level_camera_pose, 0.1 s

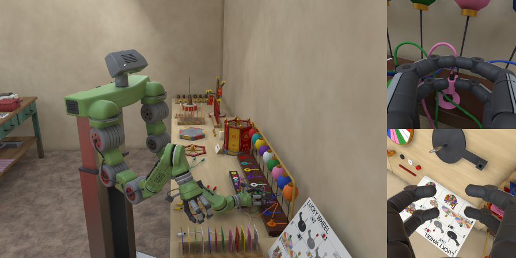R 28 723 1029, 39 85 -35, -34 48 81, 37, tips 19 -27 130, 18 26 131, -18 27 130, -18 -26 130. L 366 944 1580, 95 -4 32, 31 -11 -94, 0, tips 18 10 132, 18 -1 132, -18 -10 131, -18 11 131. Base. Camera 1019, 0 34 94, 100 0 0
R507681507539585465466548581037t500500500i500500500m500500500r500500500 L592736645595496532531489406000t500500500i500500500m500500500r500500500 B500500500

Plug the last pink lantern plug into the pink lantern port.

R507681507539586465466548581038m500501500 L591741645595498532531490406000t501476479i500533463m500535467r500464467
